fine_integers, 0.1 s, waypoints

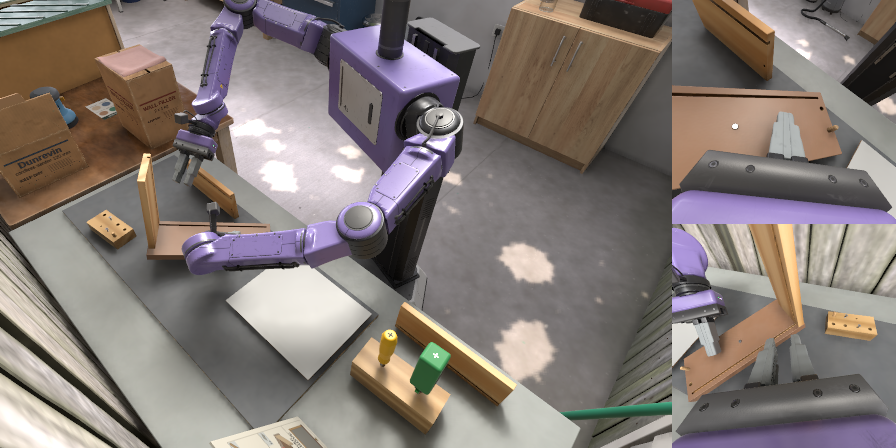R 591 -96 920, 63 57 -54, 71 -70 9, 21. L 520 67 822, -45 -63 -63, -81 58 -1, 0. Base. Camera 644 773 1624, -35 -58 -74, -88 48 4
59072,-9649,92043,-22998,-10361,-13161,2100,52044,6727,82243,10518,-20559,5037,0,0,0,0

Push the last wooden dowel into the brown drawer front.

66560,-12637,92043,-23916,-8877,-13188,2100,52138,6918,81635,10534,-20674,4849,0,1,0,3
